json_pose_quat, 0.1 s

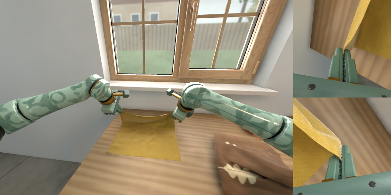R 734 -69 874, 57 17 -81, 78 -43 46, 2. L 716 226 890, 57 -10 -81, -82 -1 -58, 2. Base. Head 9 23. Camera 280 14 1164, 91 14 -39, 15 -99 0
{"right": {"position": [0.734, -0.069, 0.874], "rotation": [0.092, 0.791, 0.527, 0.298], "gripper": 0.002}, "left": {"position": [0.716, 0.226, 0.890], "rotation": [0.179, -0.665, 0.681, -0.249], "gripper": 0.002}, "base": [0.000, 0.000, 0.000], "head": [0.150, 0.399]}

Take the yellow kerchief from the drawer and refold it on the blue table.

{"right": {"position": [0.718, -0.069, 0.872], "rotation": [0.104, 0.774, 0.548, 0.300], "gripper": 0.001}, "left": {"position": [0.697, 0.226, 0.889], "rotation": [0.182, -0.664, 0.680, -0.251], "gripper": 0.000}}
